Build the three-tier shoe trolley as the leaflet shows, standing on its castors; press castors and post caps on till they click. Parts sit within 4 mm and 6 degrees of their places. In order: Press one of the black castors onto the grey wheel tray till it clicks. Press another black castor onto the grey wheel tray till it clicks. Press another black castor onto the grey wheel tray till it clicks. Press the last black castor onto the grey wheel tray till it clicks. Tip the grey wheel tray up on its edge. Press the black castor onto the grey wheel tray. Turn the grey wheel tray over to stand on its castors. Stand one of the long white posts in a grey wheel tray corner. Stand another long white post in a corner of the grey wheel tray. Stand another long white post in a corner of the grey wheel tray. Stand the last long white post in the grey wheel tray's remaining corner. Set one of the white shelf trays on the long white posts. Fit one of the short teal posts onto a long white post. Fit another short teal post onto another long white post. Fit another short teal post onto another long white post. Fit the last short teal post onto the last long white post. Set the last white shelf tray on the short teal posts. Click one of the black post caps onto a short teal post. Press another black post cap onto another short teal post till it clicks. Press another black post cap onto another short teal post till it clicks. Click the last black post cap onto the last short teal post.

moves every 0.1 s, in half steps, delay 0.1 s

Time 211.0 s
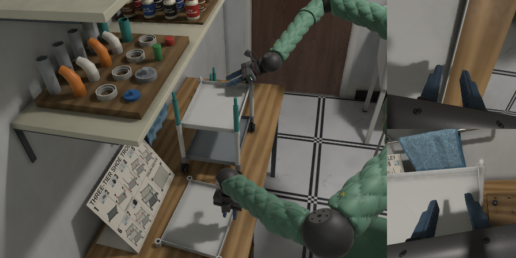C541 R511746615409541505506500600043e647698701 L503812473500600500593500464029e560699375

R483496618500514500500e533494513
R485496617500514500500e526496508
R483498621500516500500e524494509
R483502618501516502500
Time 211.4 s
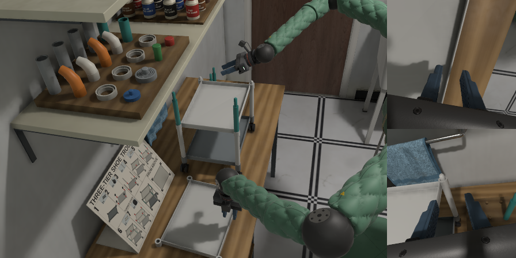C541 R507745640410541514516500599043e656696705 L503812473500600500593500464029e560699375

R485510609501514502500
R487528598500514500500
R491552577500514500500
R493578560500514500500
